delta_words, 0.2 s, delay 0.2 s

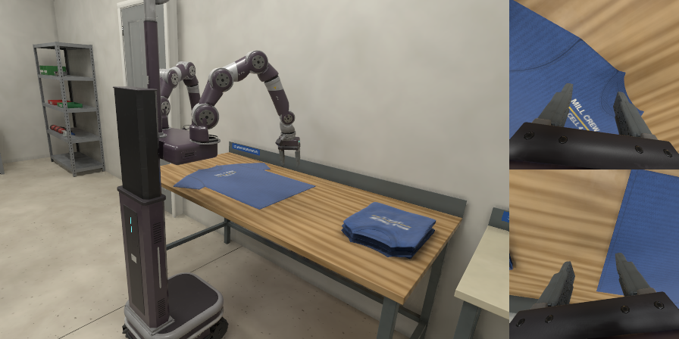R 185 395 1431, 15 98 12, -91 9 40, 64. L -330 465 1888, 0 100 0, -11 0 99, 64. Base. Camera 617, 1 29 96, 100 -4 0

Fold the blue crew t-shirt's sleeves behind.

R left 29 down 37 away 11 tipnear 3 ccw 16 tipleft 1 L left 6 down 21 near 1 cw 11 B500500500
